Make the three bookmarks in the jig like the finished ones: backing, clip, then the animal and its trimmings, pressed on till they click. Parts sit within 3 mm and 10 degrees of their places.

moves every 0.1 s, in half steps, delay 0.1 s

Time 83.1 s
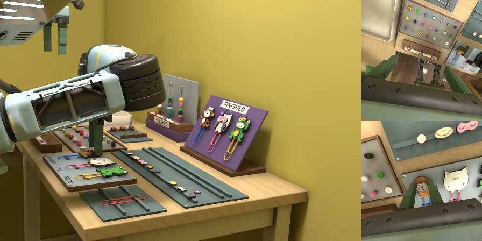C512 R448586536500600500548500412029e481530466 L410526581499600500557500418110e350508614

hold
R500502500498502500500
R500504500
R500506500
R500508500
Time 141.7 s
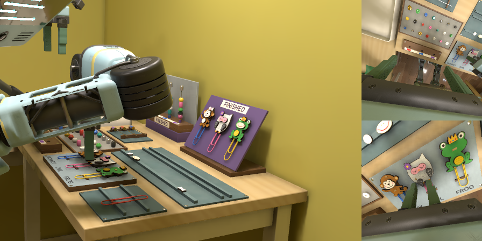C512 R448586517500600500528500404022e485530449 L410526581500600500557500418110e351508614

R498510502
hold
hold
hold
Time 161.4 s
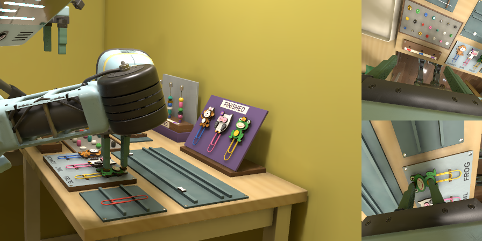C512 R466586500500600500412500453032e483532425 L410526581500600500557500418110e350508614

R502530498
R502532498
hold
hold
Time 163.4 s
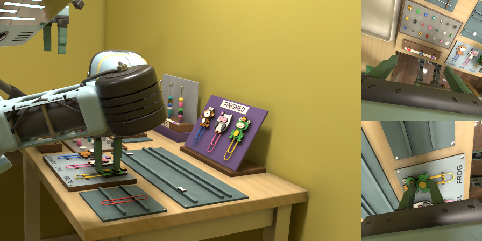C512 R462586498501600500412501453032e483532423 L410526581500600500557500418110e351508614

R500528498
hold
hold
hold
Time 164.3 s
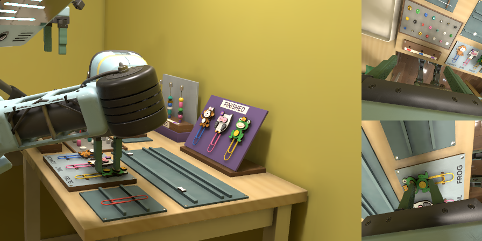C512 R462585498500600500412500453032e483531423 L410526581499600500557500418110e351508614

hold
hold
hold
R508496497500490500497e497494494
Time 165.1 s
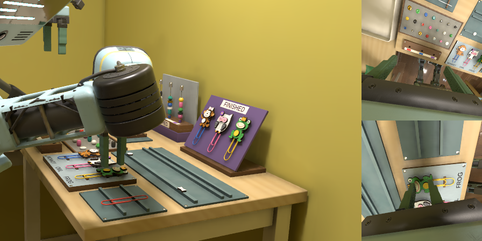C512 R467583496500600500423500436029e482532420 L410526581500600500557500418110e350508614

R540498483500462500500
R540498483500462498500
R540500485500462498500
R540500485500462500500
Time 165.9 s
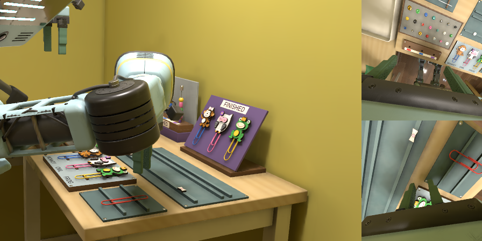C512 R485583489500600500470500405029e480537412 L410526581499600500557500418110e351508614

R540502485500462500500
R540504485500462500500
R538504486500462498500
R540504483500464498500
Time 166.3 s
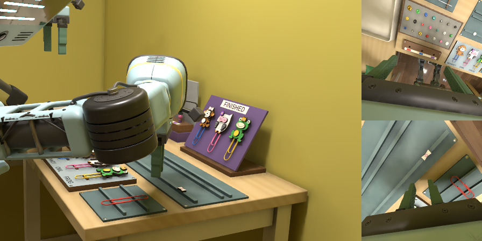C512 R493584486500600500498500400029e480539410 L410526581499600500557500418110e350508614

R540504483498464500500
R540506485498462500500
R538506486500462498500
R534508486500462498500e497498494
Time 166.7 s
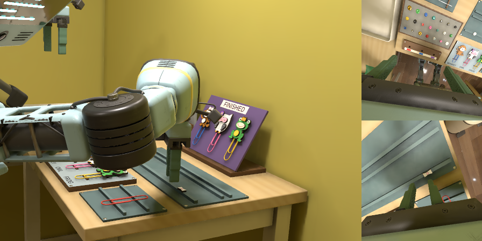C512 R502585482500600500526500403029e480541409 L410526581500600500557500418110e350508614

R529508489500464500500e497496494
R519506493500470500500e500502498
R512508496500478500500
hold
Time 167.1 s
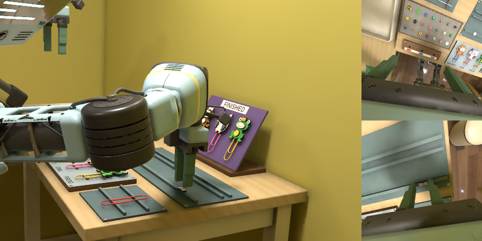C512 R506586480500600500547500412029e480541408 L410526581500600500557500418110e350507614

hold
hold
R502508498500498500500
R502516498
R502516500
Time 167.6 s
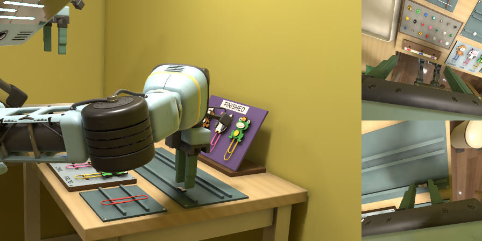C512 R507588480500600500549500413029e480542408 L410526581500600500557500418110e350508614

R500510500
hold
R500502500
hold
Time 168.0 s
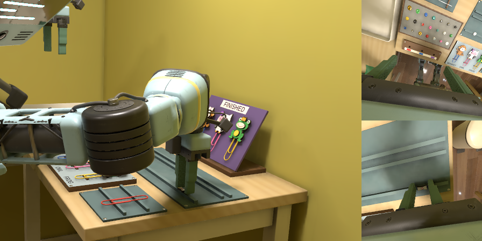C512 R507590480500600500549500413029e480543408 L410526581500600500557500418110e350508614

hold
R500500500500500498488
hold
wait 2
R500494500
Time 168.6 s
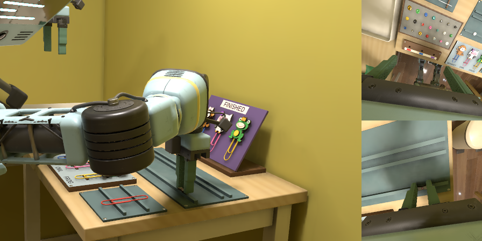C512 R507590480501600500549499413022e480543408 L410526581499600500557500418110e350508614

R500484500
R495480507
R484484517
R465488536
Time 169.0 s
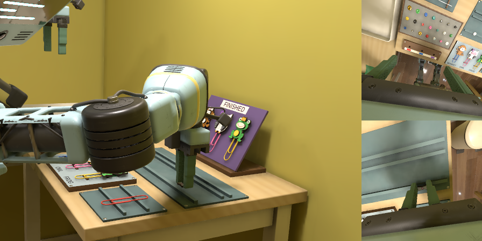C512 R505586482501600500548500413022e480541409 L410526581499600500557500418110e350507614

R447490557
R434492569e514480550
R431494572500500502500
R431494572
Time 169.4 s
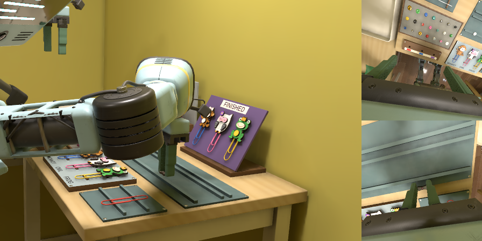C512 R493584496501600499549499413022e483538419 L410527581499600500557500418110e351508614

R433494572
R432496570e507478570
R432498570
R433498572
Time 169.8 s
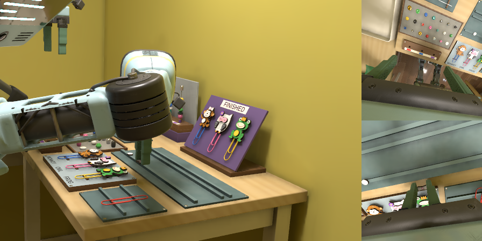C512 R476583513500600500548499413022e485534435 L410526581499600500557500418110e351508614

R433500572
R433500572
R431500572e489486583
R436502567500502500500e484482578
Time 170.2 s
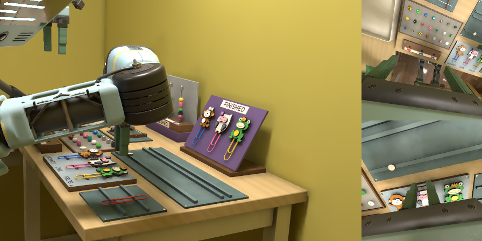C512 R461584529500600499548499412022e484532453 L410526581499600500557500418110e351508614

R447504557
R460506543
R474508527
R486506514
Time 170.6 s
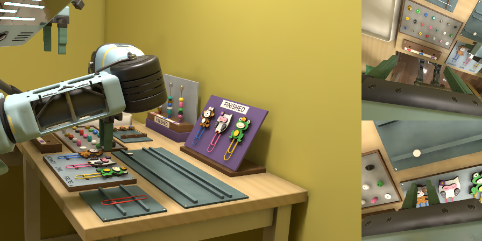C512 R454585537500600499548499412022e482530465 L410526581499600500557500418110e351508614

hold
hold
hold
hold
R500504500
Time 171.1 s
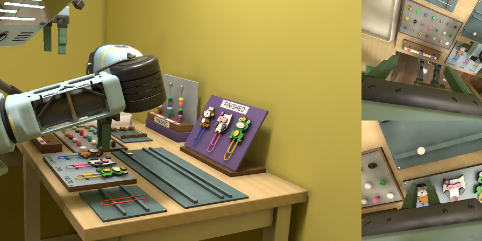C512 R454585538500600500548499412022e481530466 L410526581499600500557500418110e351508614

R500510500
R500510500
R500508500
hold
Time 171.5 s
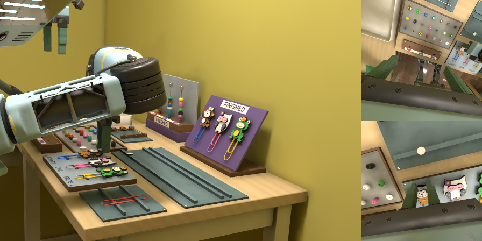C512 R453587538500600499548499412022e482531466 L410526581499600500557500418110e351508614

hold
hold
R500500500502500500510
R500500500502500500503
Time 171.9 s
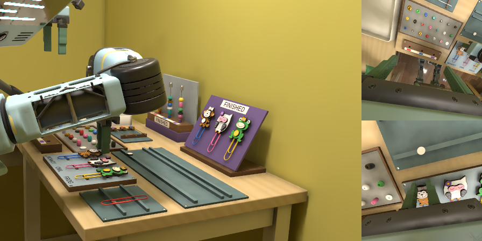C512 R453587538500600500548500412023e482531466 L410526581500600500557500418110e351508614

R500496500
R500490500
R523486506500498500500
R562486518
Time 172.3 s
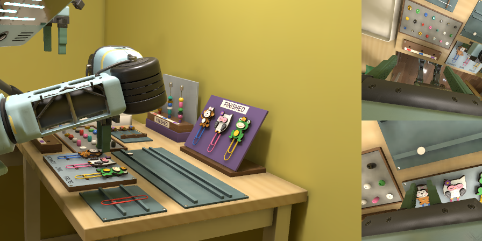C512 R457585539500600500548500413025e482531465 L410526581500600500557500418110e351508614

R581496525
R573512523500498500500e501512508
R547518515e501506504
R521510507e501506504
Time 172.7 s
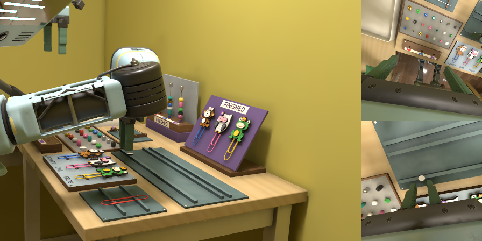C512 R470587542500600500549500413025e482533466 L410526581499600500557500418110e350508614

Re500500500
hold
hold
R500508498498502500500
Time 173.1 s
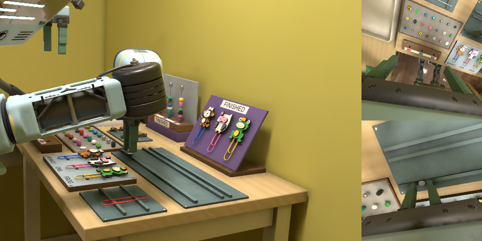C512 R471587543500600500549500413025e482533466 L410526581500600500557500418110e350507614

R500514500
R500514500500502500500
R500510500
hold
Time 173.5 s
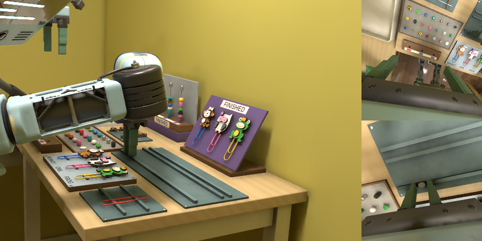C512 R471589542500600500548500412025e483535466 L410526581499600500557500418110e350508614

hold
hold
R500500500500500500488
hold
hold
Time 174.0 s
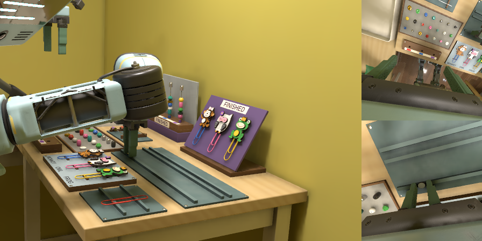C512 R471590542500600500548500412016e483535466 L410526581500600500557500418110e350508614

hold
R500494500
R498484500
R491478497
R481480493
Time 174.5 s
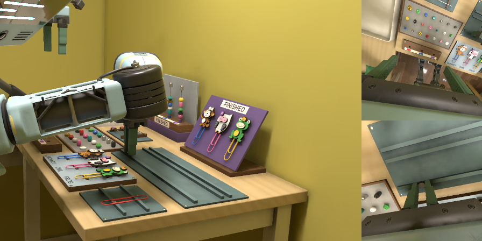C512 R470587542500600500548500412016e482533466 L410526581499600500557500418110e350508614

R463484486
R440486479
R425488474
R423490472
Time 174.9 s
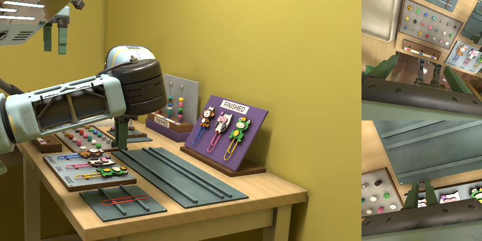C512 R460584539501600500548500412016e482531465 L410526581499600500557500418110e350508614

R429496475e494486503
R438502478e494482501
R453506483e496490503
R470510491
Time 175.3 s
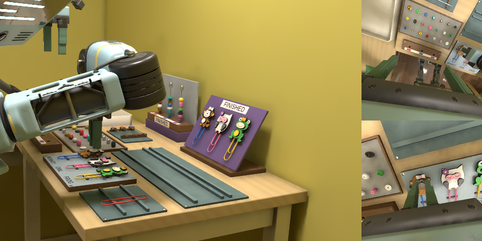C512 R446583534501600500548500412016e481528465 L410526581499600500557500418110e350508614

R485510494
hold
hold
R500500500
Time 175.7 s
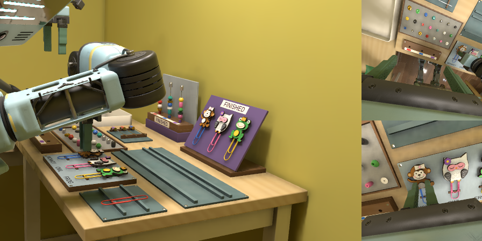C512 R443585533500600500548500412016e481528466 L410526581499600500557500418110e350508614

hold
R498504500
R498508500
R500510500
R500510502
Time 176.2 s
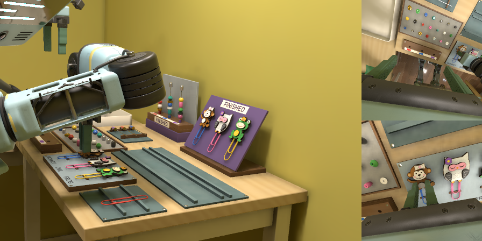C512 R442586533500600500548500412016e481529466 L410526581499600500557500418110e350508614

hold
R500502500
hold
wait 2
R500500500500500500510
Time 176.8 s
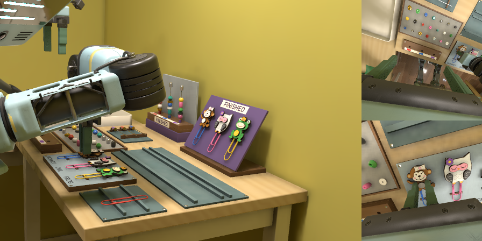C512 R442587533500600500548500412016e481529466 L410526581500600500557500418110e350508614

R500500500500500500504
R500496500
R500488500
R500486500
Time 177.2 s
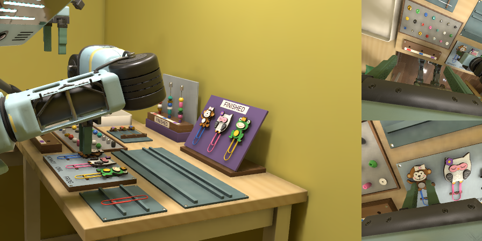C512 R442586533500600500548500412020e481529466 L410526581499600500557500418110e350508614

hold
hold
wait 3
R502500500500502500480
hold
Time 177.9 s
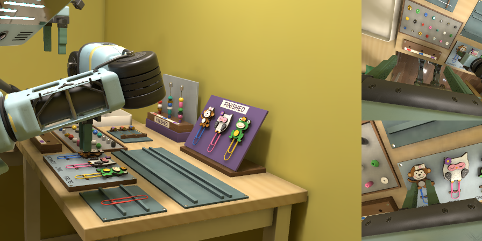C512 R443585533500600500548500412014e481529466 L410526581500600500557500418110e350508614

R500500500500500500500
hold
R500504500
R500512500
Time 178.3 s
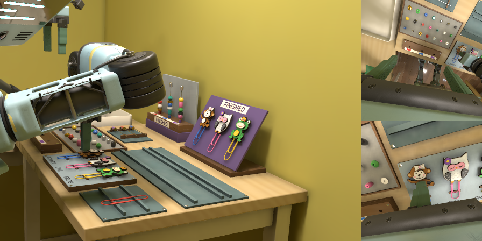C512 R443585533500600500548500412000e481529466 L410526581500600500557500418110e350508614

R500522500
R500526498
R500530498
R500530498
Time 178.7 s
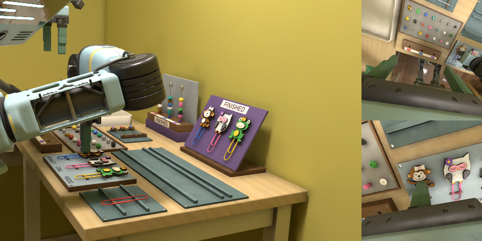C512 R443586533501600501547500412000e481530466 L410526581500600500557500418110e350508614

hold
hold
R500520498
R500512498
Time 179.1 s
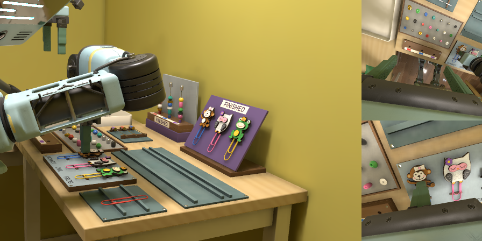C512 R443586533501600501547500412000e481530466 L410526581500600500557500418110e350508614

R500500498
R502490500
R517486507
R531488515e498492498
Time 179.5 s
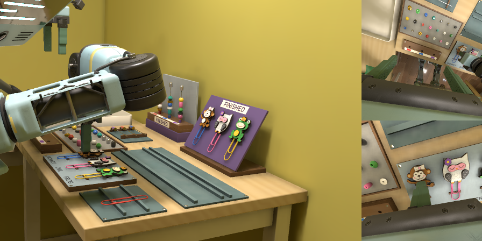C512 R444585533500600500548500412000e481529466 L410526581500600500557500418110e350508614

R533498519
R527506516
R515514508
R504520501
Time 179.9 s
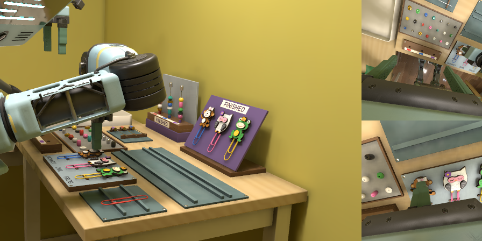C512 R450586536500600500548500412000e481530466 L410526581500600500557500418110e350508614

R500528498
R499540496
R499540496
hold
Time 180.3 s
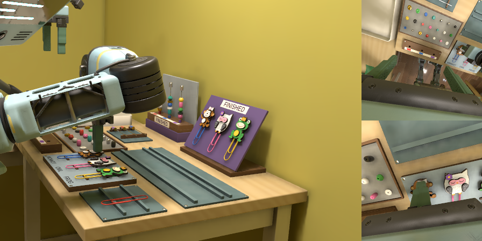C512 R450586536501600502547501412000e482531465 L410526581500600500557500418110e350508614

hold
hold
R500520498
R500502498
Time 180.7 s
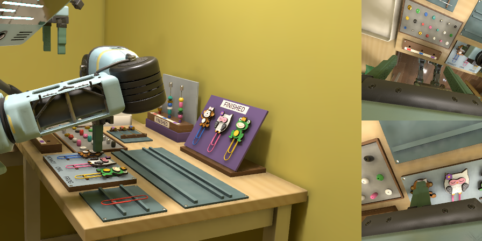C512 R450586536500600501547501412000e482531466 L410526581500600500557500418110e350508614

R500492500
R498486500
R498488500
hold
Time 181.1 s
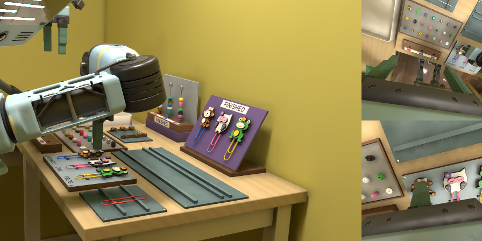C512 R450584536500600500548500412000e481530466 L410526581500600500557500418110e350508614

hold
R500486500500500500540
R500472498500500500540
R498466490500500500540
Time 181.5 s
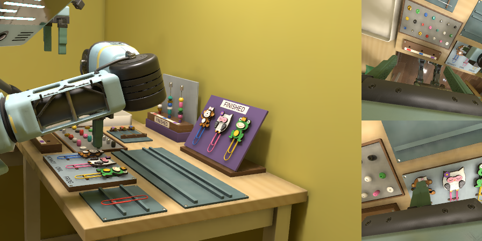C512 R450581536500600500548500412013e481529466 L410526581500600500557500418110e350508614

R495466481500500500540e497476482
R492450465500500500540e497468468
R490430451500500500540e496464460
R489422445500500500540e496464452
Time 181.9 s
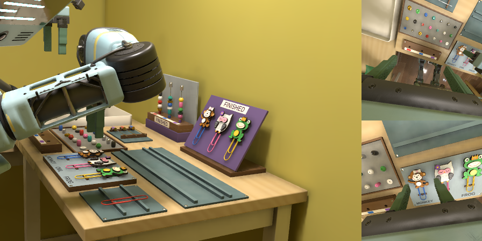C512 R448570529500600500547500412071e480523459 L410527581499600500557500418110e351508614

R487422445500498500539e493464457
R488434453e492470463
R492446461
R495462472
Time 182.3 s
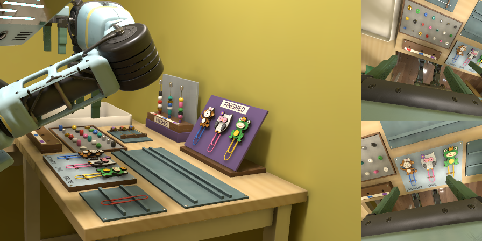C512 R446554518500600501548500412110e479516451 L410526581499600500557500418110e350508614

R497476484
R497490494
hold
R500500500
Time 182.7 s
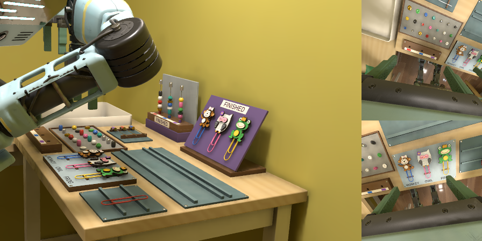C512 R445552517500600500548500412110e478515449 L410526581500600500557500418110e350508614

hold
hold
hold
hold
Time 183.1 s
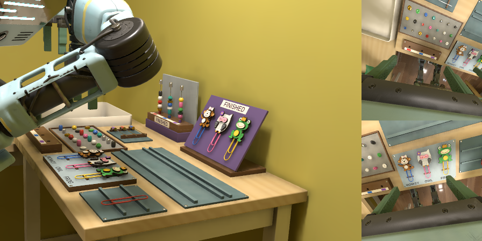C512 R445552517500600500548500412110e478515449 L410526581500600500557500418110e350508614

hold
hold
hold
hold
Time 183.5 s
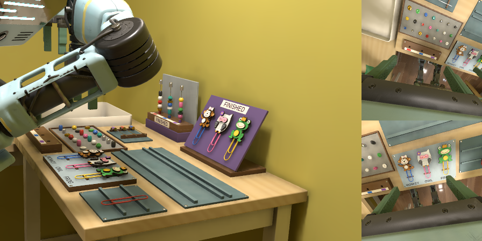C512 R445552517500600500548500412110e478515449 L410526581500600500557500418110e350508614

done
